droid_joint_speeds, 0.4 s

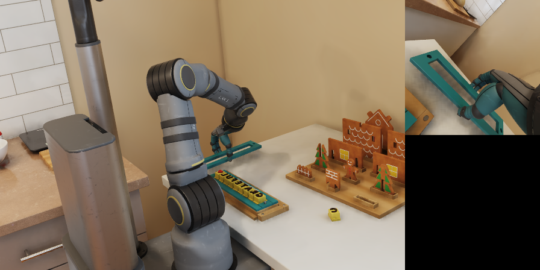R joints 85 -15 118 115 64 51 -98, 324 328 37, 4 5 -100, -5 100 4, 48, tips 12 9 105, 17 70 105, 3 70 105. Torso joints 447. Base. Camera -356 -877 618, 43 83 -35, 86 -49 -12

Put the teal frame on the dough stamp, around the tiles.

[0.01, 1.30, 0.55, 0.62, -0.89, -0.39, -0.28, 0.59, 0.005, 0.028, -0.017, 0.001, -0.020, -0.010, 0.002, -0.010, -0.004, -0.002, 0.000, 0.000, 0.000]
